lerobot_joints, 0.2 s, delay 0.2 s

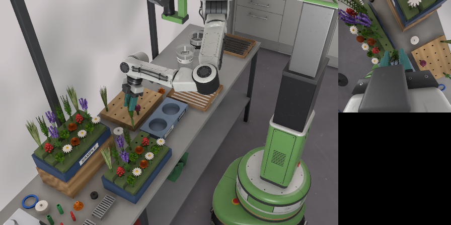R joints -117 75 98 114 -54 -82 -71, 555 395 1042, 11 33 -94, 95 -32 0, 28. Torso joints 592. Base. Camera -285 1319 2192, 40 -59 -70, -85 -52 -5
{"j1.pos": -116.8, "j2.pos": 75.3, "j3.pos": 98.3, "j4.pos": 113.5, "j5.pos": -54.1, "j6.pos": -81.6, "j7.pos": -70.9, "grip.pos": 30, "t1.pos": 591.9, "forward.pos": 0.0, "left.pos": 0.0, "turn_left.pos": 0.0}

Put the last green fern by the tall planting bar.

{"j1.pos": -122.9, "j2.pos": 75.3, "j3.pos": 100.0, "j4.pos": 106.8, "j5.pos": -55.5, "j6.pos": -74.4, "j7.pos": -59.8, "grip.pos": 28, "t1.pos": 591.4, "forward.pos": -0.1, "left.pos": 0.1, "turn_left.pos": 0.0}
